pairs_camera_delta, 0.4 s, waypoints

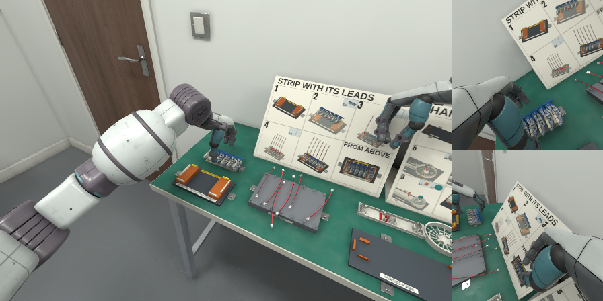R 438 -31 585, -22 88 41, -22 -46 86, 14, tips 21 40 153, 30 75 154, 6 75 154. L -13 -6 769, 1 77 64, -49 56 -67, 83, tips 21 -6 154, 30 -109 154, 6 -110 154. Base. Camera 531, 0 -79 -61

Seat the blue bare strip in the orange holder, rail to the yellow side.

R: position x=+0 y=+0 z=+0 grip=-1 thumb thumb_x=+0 thumb_y=+0 thumb_z=+0 index index_x=+0 index_y=+1 index_z=+0 middle middle_x=+0 middle_y=+0 middle_z=+0 | L: position x=+4 y=+26 z=+25 rotation rx=-0.2 ry=+0.2 rz=+0.2 grip=-1 thumb thumb_x=+1 thumb_y=-1 thumb_z=-1 index index_x=+0 index_y=+0 index_z=+0 middle middle_x=+0 middle_y=+0 middle_z=+0 | base forward=+0 left=+0 turn_left=+0.0
